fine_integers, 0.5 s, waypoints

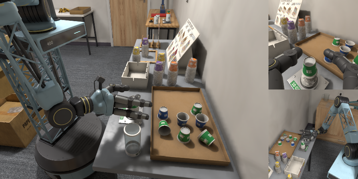R 654 -129 988, 49 85 -17, 86 -50 -4, 50, tips 0 -38 176, 30 123 158, 0 35 178, -30 122 160. Base. Camera 896 -613 1387, -34 74 -58, 91 41 -2
65393,-12918,98793,-17460,-9693,-14409,4997,0,-3777,17570,3034,12338,15780,0,3550,17829,-3034,12176,15965,0,0,0

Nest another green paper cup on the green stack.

72944,-14153,102534,-22672,-6571,-11452,5058,0,-3823,17571,3034,12406,15746,0,3502,17823,-3034,12419,15708,-10,0,0
